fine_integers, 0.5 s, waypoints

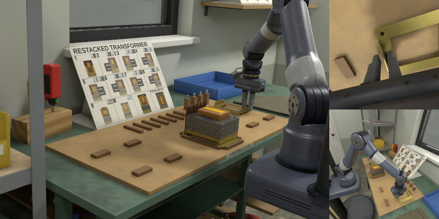R 439 -334 919, 0 1 -100, 100 0 0, 17. Base. Camera -356 1169 1375, 60 -75 -28, -77 -64 6
43888,-33424,91928,-22134,-22144,-99,1668,0,0,0

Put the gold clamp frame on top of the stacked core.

43957,-33363,91888,-22136,-22152,-97,0,0,-1,1
